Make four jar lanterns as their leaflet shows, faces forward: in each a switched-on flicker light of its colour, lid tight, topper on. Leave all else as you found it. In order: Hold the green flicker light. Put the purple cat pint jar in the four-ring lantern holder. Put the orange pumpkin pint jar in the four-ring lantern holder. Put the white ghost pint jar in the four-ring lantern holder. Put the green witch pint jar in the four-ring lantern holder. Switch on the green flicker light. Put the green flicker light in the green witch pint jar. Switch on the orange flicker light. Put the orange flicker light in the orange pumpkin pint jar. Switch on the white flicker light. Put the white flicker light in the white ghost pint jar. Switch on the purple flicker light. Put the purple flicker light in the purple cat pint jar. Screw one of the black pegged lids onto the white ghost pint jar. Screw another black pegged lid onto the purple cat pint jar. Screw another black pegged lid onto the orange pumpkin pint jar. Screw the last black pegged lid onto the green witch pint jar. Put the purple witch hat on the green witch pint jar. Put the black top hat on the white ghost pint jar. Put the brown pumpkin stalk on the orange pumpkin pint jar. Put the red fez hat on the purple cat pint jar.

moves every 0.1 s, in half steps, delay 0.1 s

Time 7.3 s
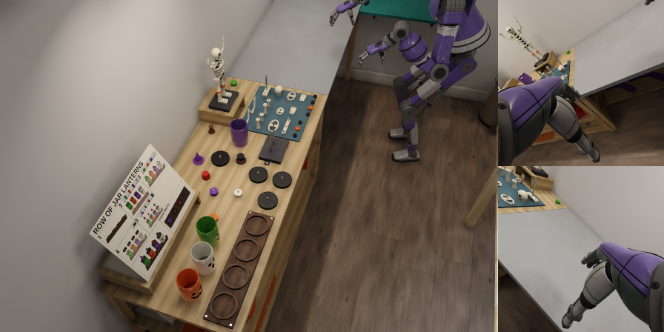C550 R612843788500600500400500508096t515488623i521606624m504606625r487607622e674821846 L637849706500600500600500492096t515512623i521394624m504394625r487393622e713851684

hold
B501501500
B503503501
B506506502
B509509503
B512512504
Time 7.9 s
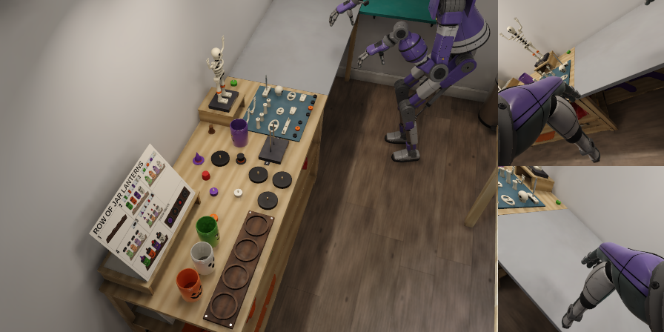C550 R611843787500600500400500508096t515488623i521606624m504606625r487607622e673821845 L636849704500600500600500492096t515512623i521394624m504394625r487393622e712851683

B514515506
B517518507
B520521507
B523523508
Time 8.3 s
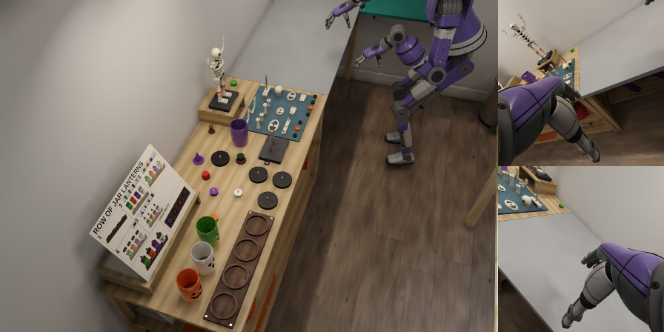C550 R604843779500600500400500507096t515488623i521606624m504606625r487607622e665821839 L631849697500600500600500494096t515512623i521394624m504394625r487393622e707851677

B526526509
B527528510
B529530511
B531532512
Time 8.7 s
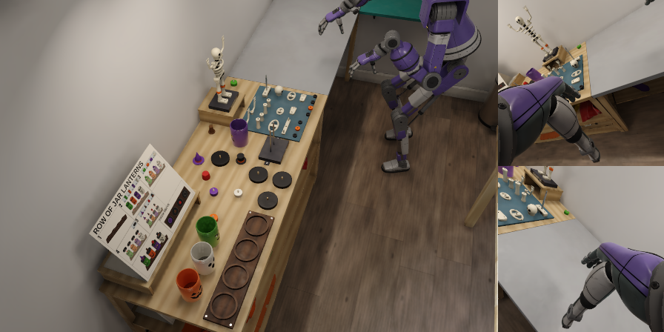C550 R592843766500600500400500504096t515488623i521606624m504606625r487607622e652821827 L621849685500600500600500496096t515512623i521394624m504394625r487393622e698851667

B533534512
B535536512
B537538513
B538539514
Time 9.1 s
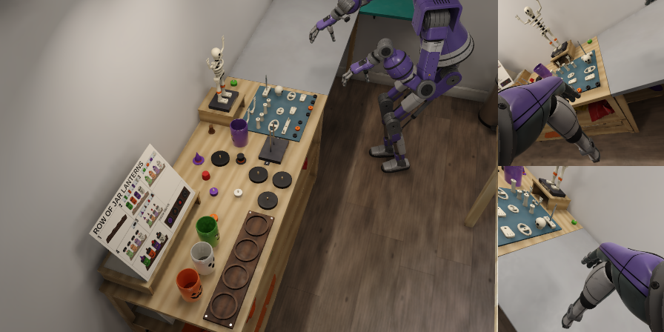C550 R578843748500600500400500501096t515488623i521606624m504606625r487607622e635821811 L609849668500600500600500499096t515512623i521394624m504394625r487393622e686851652

B539540514
B540541515
B541542515
B540542515
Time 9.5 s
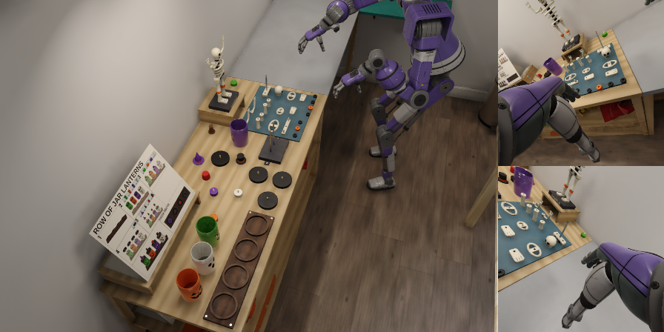C550 R561843726500600500400500496096t515488623i521606624m504606625r487607622e616821792 L596849648500600500600500504096t515512623i521394624m504394625r487393622e673851635

B541543515
B541543515
B541542515
B541542515
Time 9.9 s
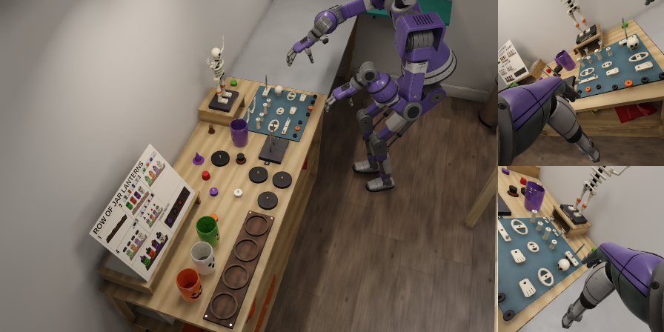C550 R544843702500600500400500492096t515488623i521606624m504606625r487607622e596821770 L583849625500600500600500508096t515512623i521394624m504394625r487393622e661851616

B539541514
B539540514
B538539514
B536537513
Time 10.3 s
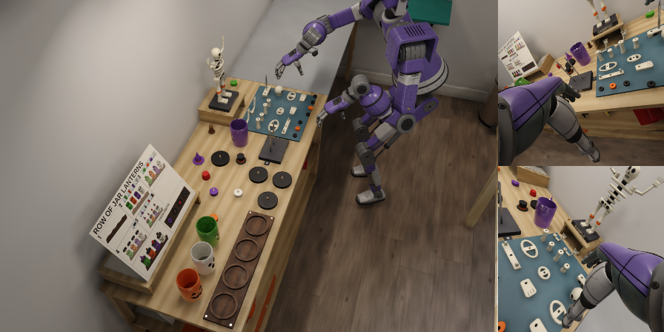C550 R529843678500600500401500488096t515488623i521606624m504606625r487607622e578821748 L571849603500600500599500512096t515512623i521394624m504394625r487393622e649851597

B535537513
B533534512
B531533512
B529530511
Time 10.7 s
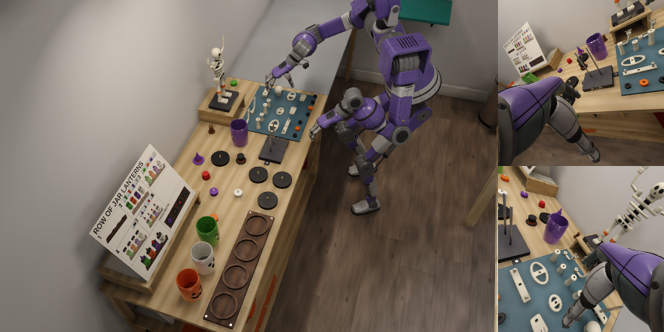C550 R518843659500600500401500485096t515488623i521606624m504606625r487607622e563821728 L562849585500600500599500515096t515512623i521394624m504394625r487393622e639851580

B527528510
B525525509
B523523508
B520520507
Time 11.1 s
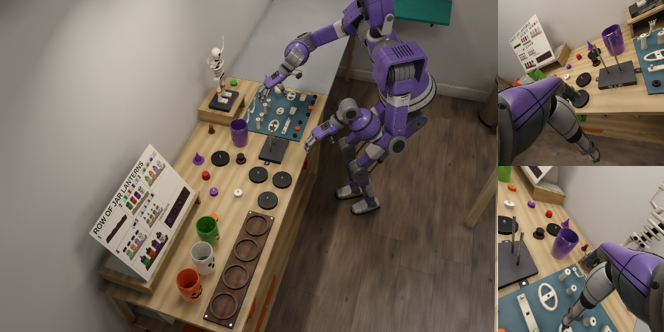C550 R507843639500600500402500481096t515488623i521606624m504606625r487607622e551821712 L554849567500600500598500519096t515512623i521394624m504394625r487393622e632851566

B518518506
B514515505
B511512504
B509509503
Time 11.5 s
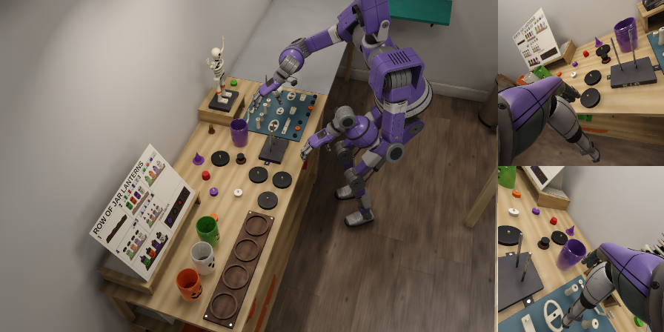C550 R501843628500600500402500480096t515488623i521606624m504606625r487607622e544821702 L549849556500600500598500520096t515512623i521394624m504394625r487393622e628851557

B506505502
hold
hold
hold
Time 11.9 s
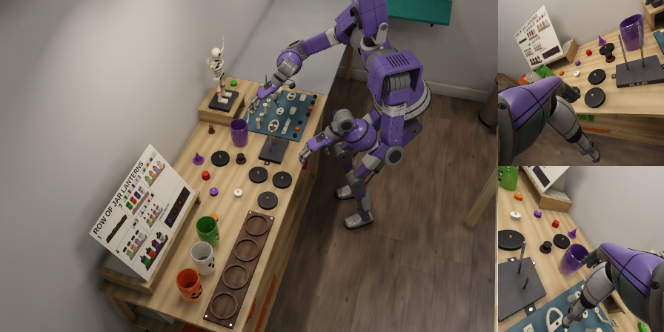C550 R499843624500600500402500479096t515488623i521606624m504606625r487607622e542821698 L547849553500600500598500521096t515512623i521394624m504394625r487393622e626851554

hold
hold
hold
hold
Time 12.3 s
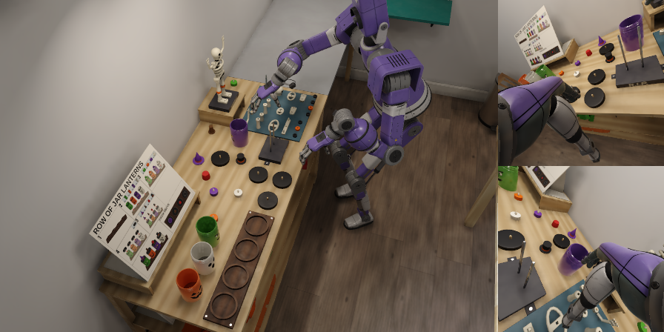C550 R500843624500600500402500479096t515488623i521606624m504606625r487607622e542821698 L548849553500600500598500521096t515512623i521394624m504394625r487393622e626851554

hold
Ri499500500m500496500
Ri497500500m500476497r500484501
Ri496500500m501450480r500456492
Ri496500500m502447456r502439465
Ri497500500m502468458r503455448
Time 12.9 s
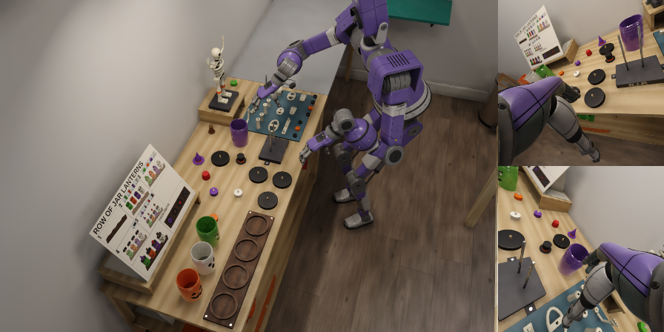C550 R500843624500600500402500479088t515488623i518605624m504576620r487584622e542821698 L548849553500600500598500521096t515512623i521394624m504394625r487393622e626851554

Rm501489476
hold
Rm500499495r500500494
Rt500501501i500498501r500501496
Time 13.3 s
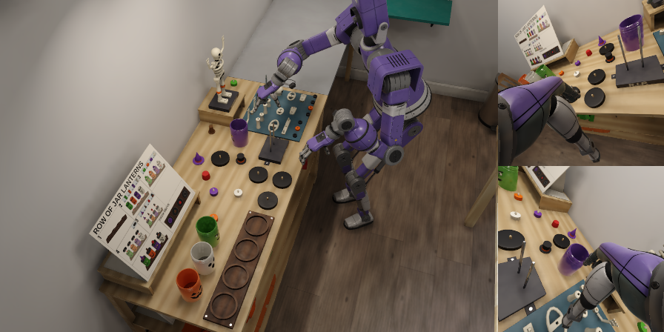C550 R500843624500600500402500479071t515488623i515604624m506543578r490539570e542821698 L548849553500600500598500521096t515512623i521394624m504394625r487393622e626851554

R496502509t500507501i500493501
R490506524t500511501i500488501
R480514550t500514501i500487500
R469520574500502500500i500489500
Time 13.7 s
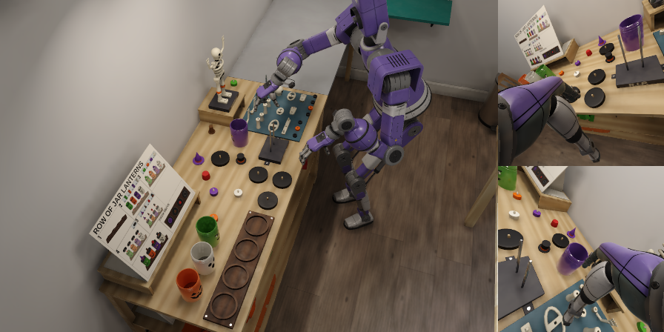C550 R499843626500600500402500479065t515491624i515598626m506543575r490540567e543821700 L548849553500600500598500521096t515512623i521394624m504394625r487393622e626851554

R458524600i500489500
R453528613t500503498i500495500
R450528622500502500500t500509500i500496500e542472585
R450528622t500505500i500494499r500500499e539468576
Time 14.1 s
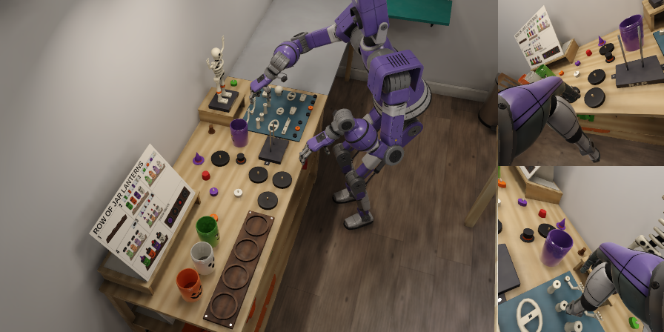C550 R492847642500600500402500480044t515504625i515583626m506543574r490540566e549819715 L548849553500600500598500521096t515512623i521394624m504394625r487393622e626851554

R447528623t499500500i500499500e536470566
R450530622500502500500t500503500e534474554
R449528624t500507500i500494500m500500499e530474544
R449528624499504502500t501500500i499500500m500501500r500500501e523476535
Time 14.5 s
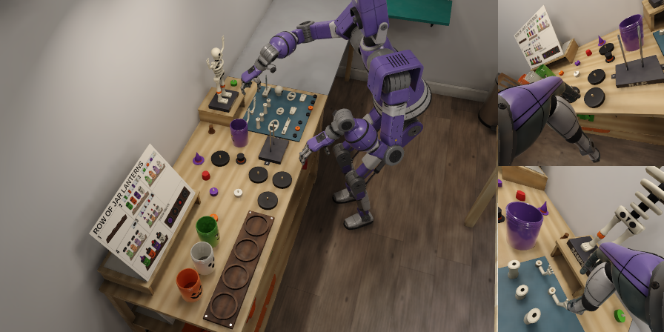C550 R480854670501600500402501481037t515509625i515580625m506543574r490540566e556813729 L548849553500600500598500521096t515512623i521394624m504394625r487393622e626851554

R449528619t500501500m500501500
R450528622i500504500m500500501
R450530622500502500500
R451534618
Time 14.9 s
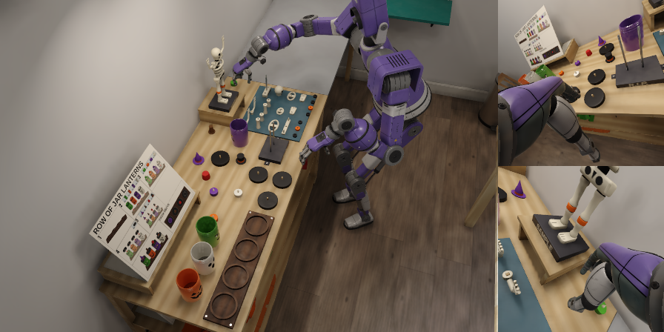C550 R469860696500600500402500482034t515513625i515580625m506544574r490540566e560809734 L548849553500600500598500521096t515512623i521394624m504394625r487393622e626851554

R457538603
R464540587501502503500m500500499
R474534561
R483524536
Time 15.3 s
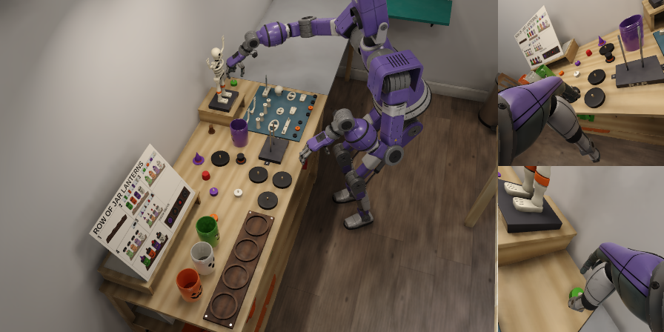C550 R461866715501600499401500483034t515513625i515580625m506544575r490540566e557810731 L548849553500600500598500521096t515512623i521394624m504394625r487393622e626851554

R492514514
hold
hold
R500500500
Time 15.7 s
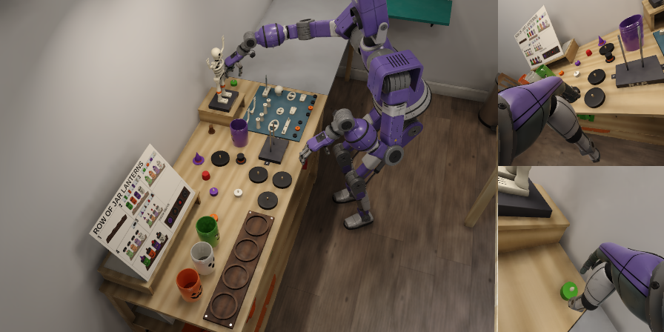C550 R458871723500600500401500484034t515513625i515580625m506544574r490540566e555811729 L548849553500600500598500521096t515512623i521394624m504394625r487393622e626851554

hold
hold
R501506498
R501514498501500498500
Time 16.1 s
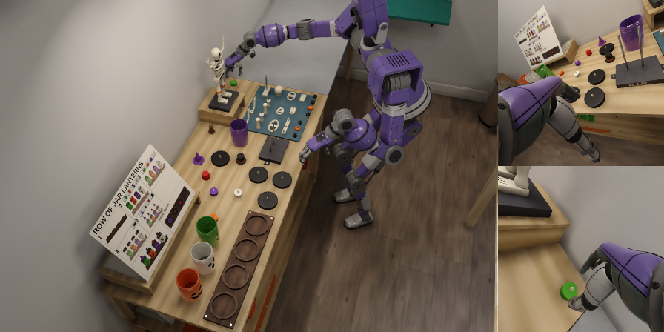C550 R458871723500600500401500484034t515513625i515580625m506544574r490540566e555811729 L548849553500600500598500521096t515512623i521394624m504394625r487393622e626851554

R500528500
R498536499t500502500i500498500
R500542500t500505500i500495500
R500536500
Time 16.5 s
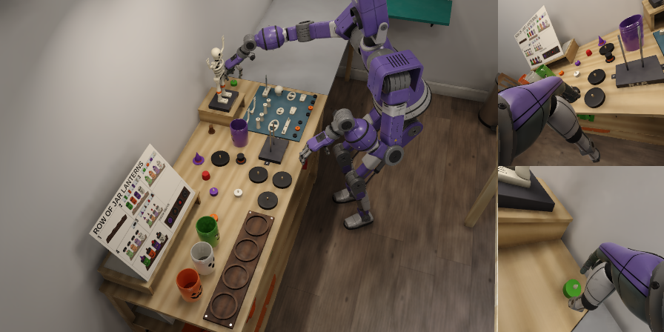C550 R458876722501600500401501484033t515514625i515580625m506544574r490540566e553813726 L548849553500600500598500521096t515512623i521394624m504394625r487393622e626851554

R499526502t500505500i500495500
R500512500t500504500i500495500
R500504500t500504500i500495500
Rt500504500i500495500
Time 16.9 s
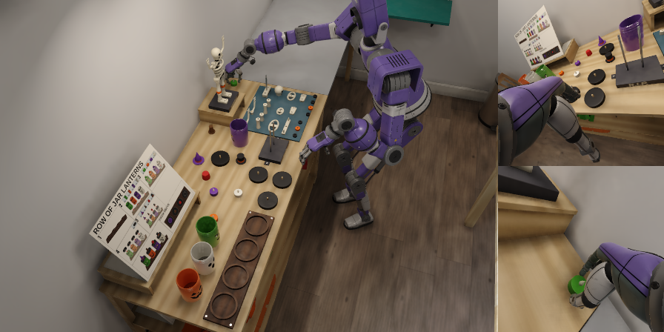C550 R458881722500600500401500484025t515519625i515574625m506544574r490540566e552815724 L548849553500600500598500521096t515512623i521394624m504394625r487393622e626851554

Rt500505500i500495500
Rt500503499i500497499
Rt501514497i502487497m500500498r500500498
Rt502524493i503477493m500500497r500500497
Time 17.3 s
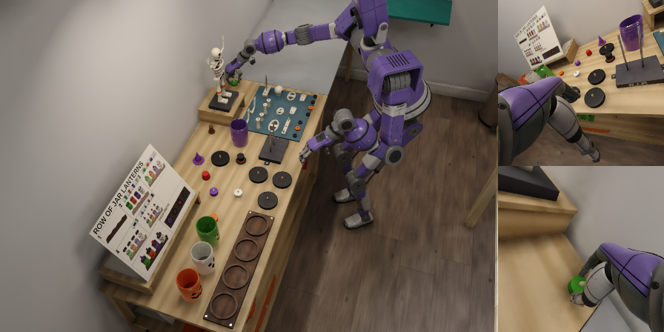C550 R458882722500600500401500484020t515522625i515570625m506544574r490540566e552815724 L548849553500600500598500521096t515512623i521394624m504394625r487393622e626851554

Rt502528491i503473491m500500497r500500497 Lt500499500i500501500m500502500r500502500
R500494500m500500497r500500497 L490496505t500496501i500502501m500501500
R503486499t502522494i503478493m500500497r500500497 L477490508500502500500t500499500m500501500r500501500
R510468497500498500500t501513497i502486497m500500497r500500497 L453480520500504500500t500499501i500501501m500502500r500501500
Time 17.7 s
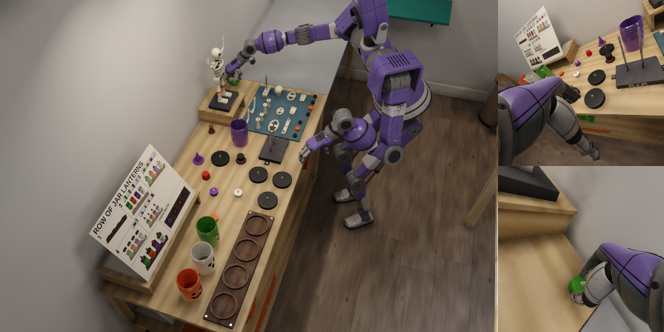C550 R458881722500600500401500484017t515524624i514569625m506544570r490541562e553815724 L546848554500600500598500521096t515510624i521396625m504395625r488395622e625851554

R523448492500496500500t501512497i502487497m500500497r500500497 L430470530500506500500t500501500m500501500
R540424486500492500500t501514497i503486497m500500497r500501497e546460563 L405460540500510500500
R557408480500488500500t501517496i503482495m500500497r500501497 L392454545500512500500
R570398476498486499500t502520495i503479494m500500497 L388454550500510500500
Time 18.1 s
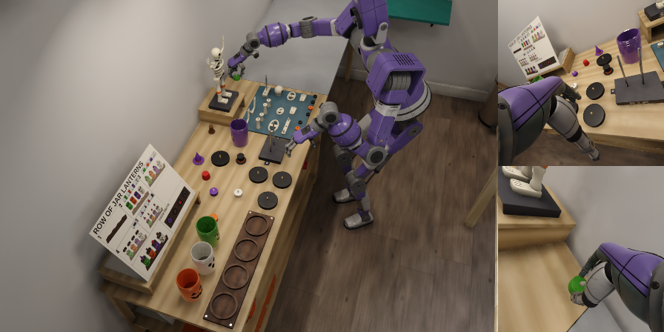C550 R464868720500600501402500480018t515523624i515570625m506544566r490541558e558810732 L530842560501600500599499515096t515510624i521399626m504396625r488396622e607848553

R576396472498484499500t502523494i503477493m500501498r500501498 L388458555499510502500
R578390471499484497500t503526492i504475491 L385466562501512503500e399452522
R577394468499484497500t503529491i504472490m500501499r500501499 L387478567501512503500e415446509
R579402458497484497500t503528491 L388488576501510503500e421440503
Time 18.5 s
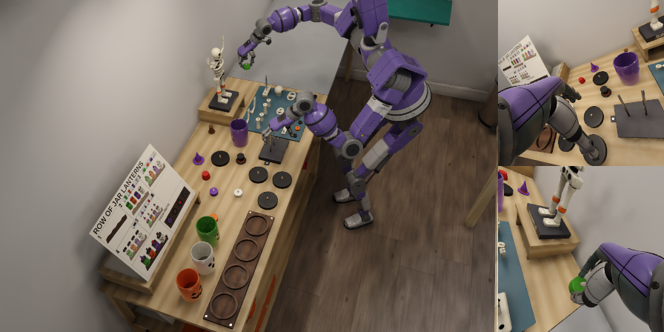C550 R479847715500600501405500470017t515524624i516568625m506545563r490542556e571796746 L507834572501600500600499508096t515510624i521399626m504396625r488396622e583839557

R580418445496484499500 L393496580501510503500e427434499
R582436429498484499500i505474491 L398506584501510503500e433434506
R582452412498484499500 L402514586501512503500e437430512
R582466401499484497500 L413532590501512503500e448442527
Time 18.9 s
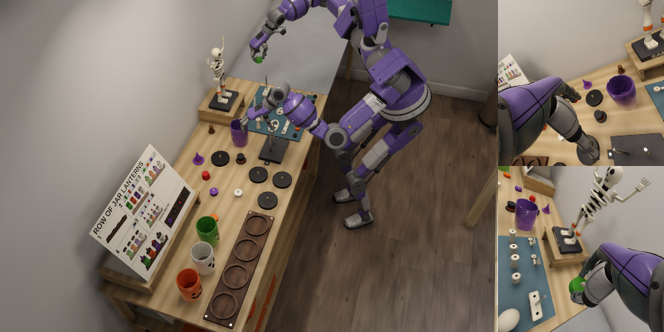C550 R496832703499600501408500460017t515524624i516568625m506545563r490543556e580779752 L485834588501600499600499500096t515510624i521399626m504396625r488396622e567825558

R581472399499484497500 L427546592503510503500e460464551
R577476403498484499500 L442558593503510503500e471486568
R567478417498486499500 L453560587503510503500
R548484439498490499500 L467552568501508503500
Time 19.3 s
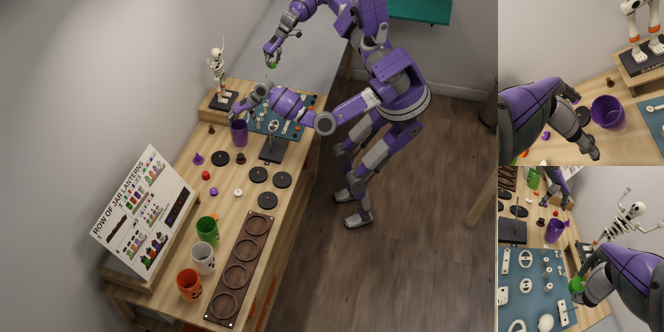C550 R512826683499600501413500450017t514524624i518568625m506545563r490543556e582775753 L471843606501600499600499493096t515510624i521399626m504396625r488396622e558816567

R528490462 L477536547e490492535
R514496482t505526492i501474491 L490522526e495494513
R506498491498498499500t504518496i499482495 L496510511502502501500
Rt504512497i499488497
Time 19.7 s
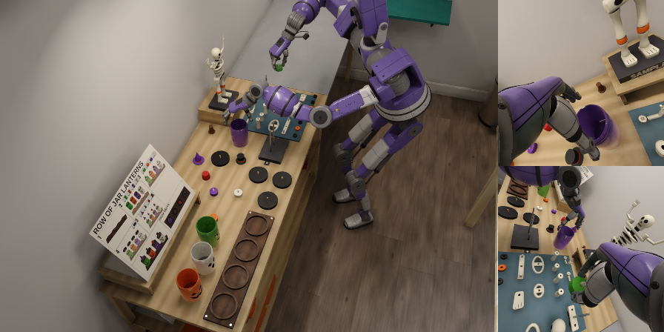C550 R517824676500600500415500447017t515524624i518568625m506545563r490543556e580779752 L467849614500600499600500491096t515510624i521399626m504396625r488396622e555814576

hold
Rt501513497
L500506500
L500512500
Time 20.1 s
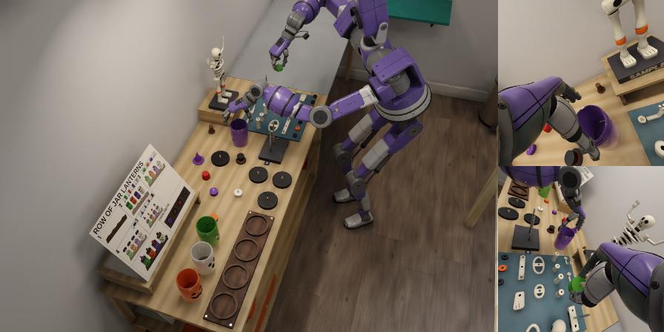C550 R517824676500600500415500447018t518524624i515569625m506545563r490543556e580779752 L466849615500600500599500490096t515510624i521399626m504396625r488396622e555814576

L500528500
Rt499513497 L498540499t500498501i500499500m500502500r500502500
L498548499t500495501i500502500m500505500r500505500
L500548500m500505500r500505500
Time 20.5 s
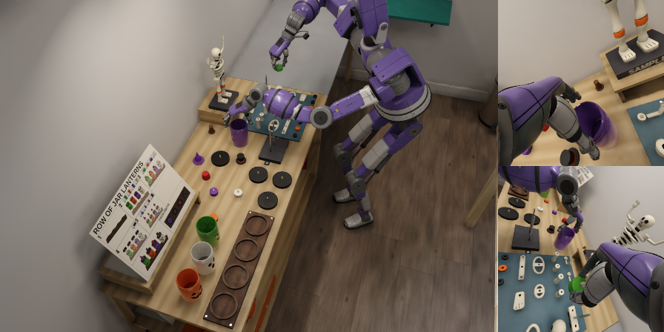C550 R517824676500600500415500447018t517524624i515569625m506545563r490543556e580779752 L466856615500600500599500490096t515509624i521398626m504397625r488397622e556816576

L502538501t500495500i500504500m500505500r500505500e504506495
L500524500t500496500i500503500m500505500r500505500e500498489
L498510499t500496500i500503500m500505500r500505500e498494493
L500502500502500501500t500496500i500503500m500505500r500505500
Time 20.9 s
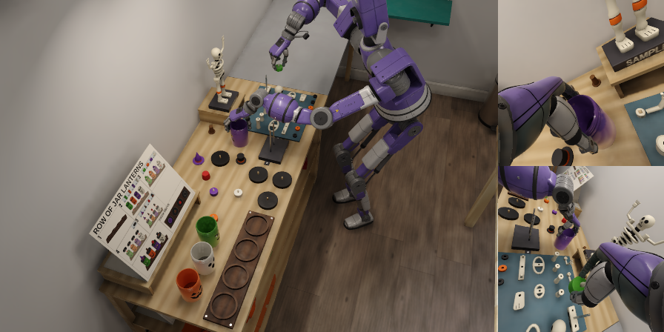C550 R517824676500600500415500447018t516524624i515569625m506545563r490543556e580779752 L466862615500600500599500489085t515503625i521403626m504403625r488403622e556817576

Lt500496500i500503500m500505500r500505500
Lt500496500i500503500m500501500r500505500
Lt500501500i500503500r500505500
Rt499513497 Lt500492500m500503500r500501500
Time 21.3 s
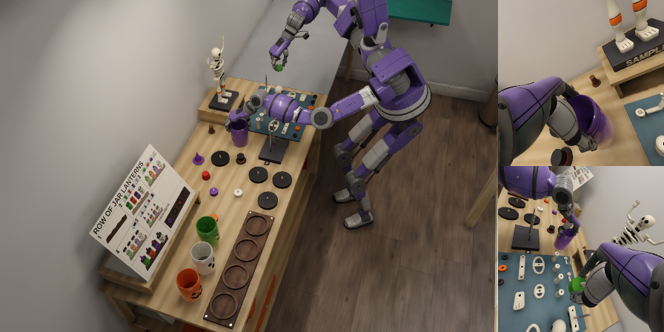C550 R517824676500600500415500447018t516524624i515569625m506545563r490543556e580779752 L466862615500600501599500489078t515499625i521407626m504406625r488411622e557817576

R500498500 Lt500479500i500509501m500507500
R500488500 L500496500t501467498i500516501m500511500
R500476500 L500490500i499517500m500511499
R500460500 L500470500t501468497i499519500m500513499r500501500
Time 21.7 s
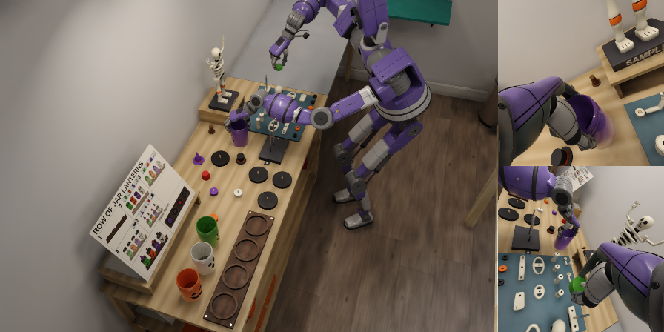C550 R517823676500600500415500447018t515524624i515569625m506545563r490543556e580779752 L466862615500600500599500490074t515496625i521407626m504406625r488411622e557817576

R500448500 L500446500
R502450501 L500414500
R502464501 L500390500
R500480500 L499376502
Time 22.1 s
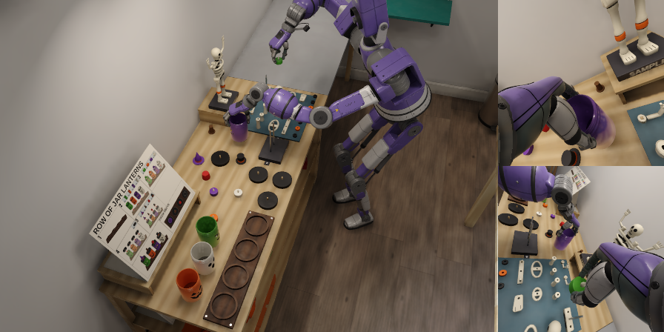C550 R517813676500600500415500447018t515524624i515569625m506545563r490543556e578779752 L466849615500600501599500490074t515496625i521407626m504407625r488411622e555814574

L499376502
L499390502
L500412500
L500444500
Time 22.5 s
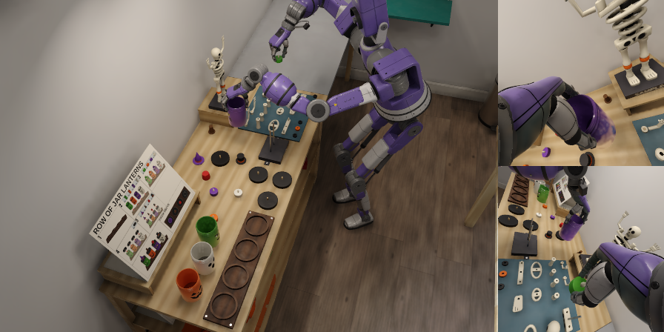C550 R517812676500600500415500447018t515524624i515569625m506545563r490543556e578780751 L466826615500600501599500489074t515496625i521407626m503407625r488411622e551804574

L500472500
L500490500
hold
hold
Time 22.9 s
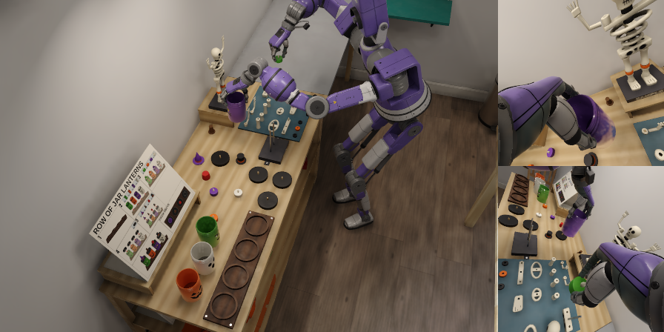C550 R517812676500600500415500447018t515524624i515569625m506545563r490543556e577780751 L466820615500600501599500489074t515496625i521407626m503407625r488411622e549800574

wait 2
B500501499
B501503499
B501506498
B501508497
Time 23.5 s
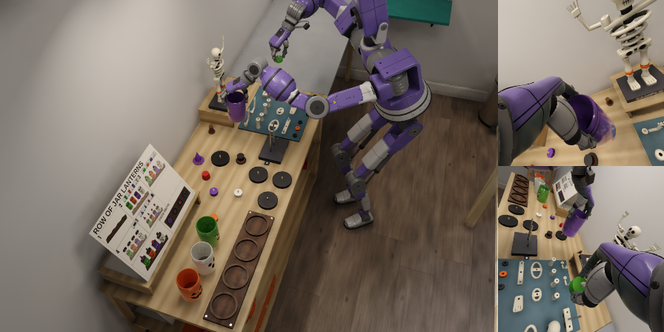C550 R517812676500600500415500447018t515524624i515569625m506545563r490543556e578780751 L466820615500600501599500489074t515496625i521407626m503407625r488411622e549800574

B502509495
B502511495
B503513494
B503515493
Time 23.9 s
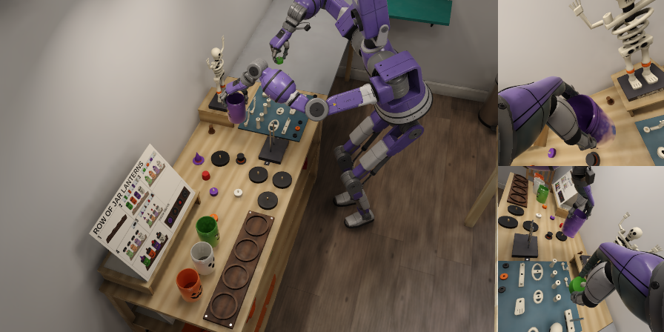C550 R518812673500600500414500448018t515524624i515569625m506545563r490543556e579780748 L466821613500600501599500488074t515496625i521407626m503407625r488411622e549800571

B503517492
B503519492
B504521491
B505523490
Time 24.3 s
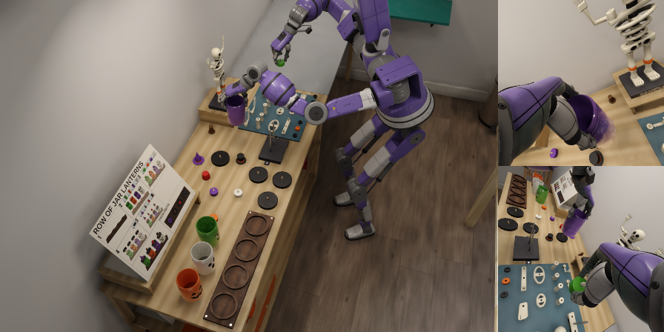C550 R519812668500600500413500450018t515524624i515569625m506545563r490543556e582780742 L466820609500600501599500486074t515496625i521407626m503407625r488411622e548800566

B505524489
B505525488
B505527488
B506530487
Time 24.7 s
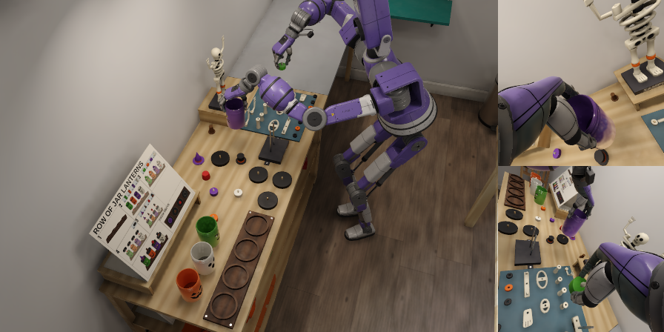C550 R520812662500600500412500453018t515524624i515569625m506545563r490543556e585780733 L465821604500600501599500483074t515496625i521407626m503407625r488411622e546800558

B506530486
B507532485
B507533485
B507534485
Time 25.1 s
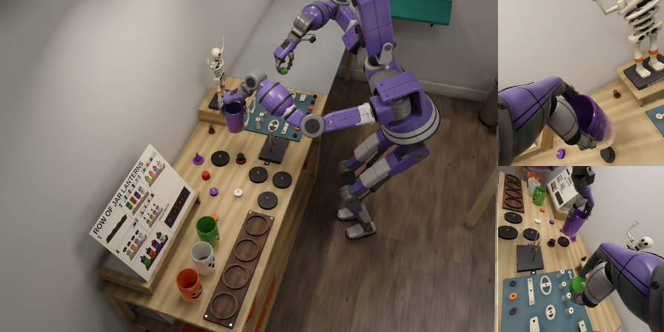C550 R522812653500600500410500457018t515524624i515569625m506545563r490543556e589780722 L464820597500600501598500479074t515496625i521407626m503407625r488411622e543800549

B507536484
B507537483
B508537483
B508538483
